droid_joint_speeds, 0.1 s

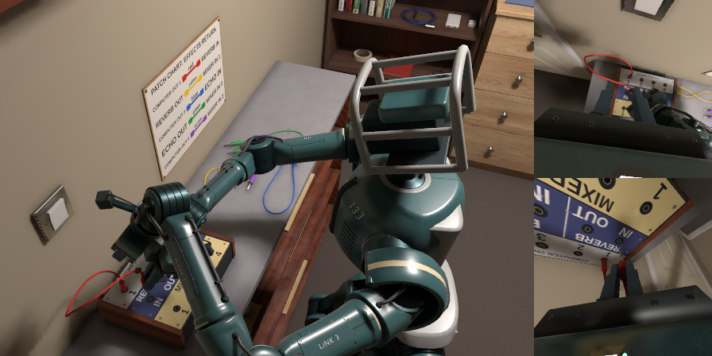R joints 80 -2 -74 72 52 -75 42, 572 131 141, 49 28 -82, -50 87 0, 13. L joints 104 43 -71 94 81 -89 35, 563 190 341, 56 -15 -82, -26 -96 0, 32. Torso joints 373. Base. Camera 222 737 1078, 9 -72 -69, -99 -11 -1

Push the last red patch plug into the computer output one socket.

[-0.10, 0.01, -0.05, -0.01, -0.07, 0.08, 0.01, 1.00, 0.00, 0.00, 0.00, 0.00, 0.00, 0.00, 0.00, 0.71, 0.001, 0.000, 0.000, 0.00]
